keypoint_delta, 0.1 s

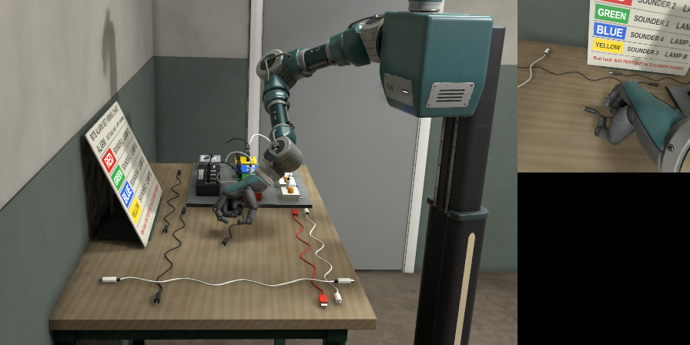R -47 566 1413, -11 88 -45, -97 0 23, 10, tips 17 29 106, 17 64 108, 6 43 74, -10 40 66, -21 39 60. Base. Camera 591, 1 29 96, 100 -3 0

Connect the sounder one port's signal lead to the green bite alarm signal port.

R496503495505501499496501501t501499499i500500500m500501500r500500500l501500499 B500500500
